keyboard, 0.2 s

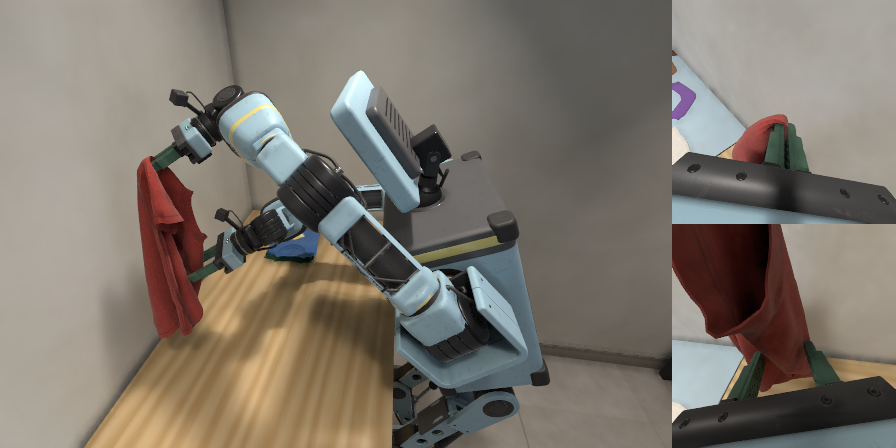R -338 555 667, -87 46 -19, -21 1 98, 53. L -371 287 657, -79 46 -41, -46 0 89, 3. Base. Camera 1650, 0 54 84, 100 -1 0

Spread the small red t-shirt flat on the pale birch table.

R> x10 L> x3
